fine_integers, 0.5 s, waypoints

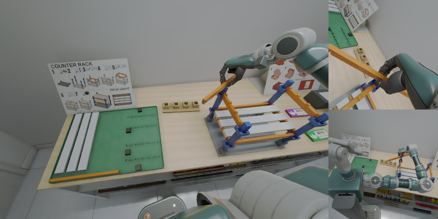R 436 -414 1174, 1 1 -100, 94 34 2, 6, tips 15 36 124, 24 57 126, 7 57 125, -10 42 56, -22 42 51. Base. Head -19 52. Camera 123 -31 1530, 58 -20 -79, -32 -95 0
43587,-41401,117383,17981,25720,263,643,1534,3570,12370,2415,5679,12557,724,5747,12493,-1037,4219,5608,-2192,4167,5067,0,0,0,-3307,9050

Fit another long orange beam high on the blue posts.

42145,-52856,117759,22437,21829,233,0,1933,5570,11670,2171,4583,12141,611,4833,12043,-1059,4239,5598,-2120,4086,5114,-1,3,-1,-3312,9046
